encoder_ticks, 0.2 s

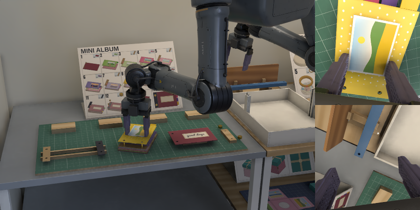R joints -31 -3 4 142 2 -101 -97, 278 -262 192, 18 0 -98, -98 0 -18, 94. L joints -16 9 -11 110 66 -96 68, 299 294 55, 0 0 -100, -86 -51 0, 59. Torso joints 663. Base. Camera -705 1205 702, 65 -66 -37, -71 -70 -1
1698,2015,2090,3660,2071,902,949,94,1863,2154,1922,3301,2804,956,2822,59,663,0,0,2048

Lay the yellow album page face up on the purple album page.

1699,2015,2090,3660,2071,902,949,94,1859,2149,1931,3303,2803,958,2812,53,663,0,0,2048
